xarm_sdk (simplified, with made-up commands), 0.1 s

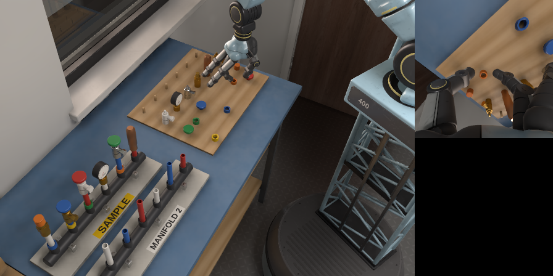R 173 -571 78, 1 0 -100, 96 -29 1, 39, tips 0 -32 176, 30 125 157, 0 30 179, -30 125 157. Base. Camera 1024 362 1154, -40 -52 -75, -81 59 2
arm.set_servo_cartesian([172.9, -570.6, 78.4, 179.5, -0.3, 73.4])
arm.set_gripper_position(217)
arm.move_thumb(0.0, -31.9, 175.8)
arm.move_index(30.3, 124.9, 156.6)
arm.move_middle(0.0, 30.3, 178.5)
arm.move_ring(-30.3, 124.6, 157.1)
base.move(0.0, 0.0, 0.0)

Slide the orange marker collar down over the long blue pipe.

arm.set_servo_cartesian([171.0, -576.8, 78.2, 179.6, -0.3, 82.4])
arm.set_gripper_position(218)
arm.move_thumb(0.0, -32.2, 175.9)
arm.move_middle(0.0, 30.2, 178.6)
arm.move_ring(-30.3, 124.4, 157.3)
